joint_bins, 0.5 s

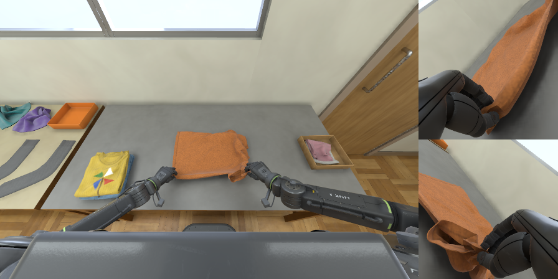R joints 21 71 -76 128 -28 -32 84, 365 -175 899, 29 18 -94, 81 48 34, 0, tips 14 36 102, 17 49 105, 4 48 105, -11 43 103, -23 46 92. L joints -11 50 -38 111 -9 -17 45, 380 177 818, 29 -17 -94, -82 47 -34, 0, tips 14 -37 102, 18 -48 106, 3 -47 105, -11 -41 102, -23 -43 92. Torso joints 831. Base. Head 0 54. Camera 124 0 1491, 58 0 -81, 0 -100 0

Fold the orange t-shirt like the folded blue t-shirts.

115 126 130 123 108 130 139 0 128 128 128 128 128 128 128 128 128 128 128 128 128 128 128 120 123 131 125 122 129 127 0 128 128 128 128 128 128 128 128 128 128 128 128 128 128 128 128 128 128 128 128 128
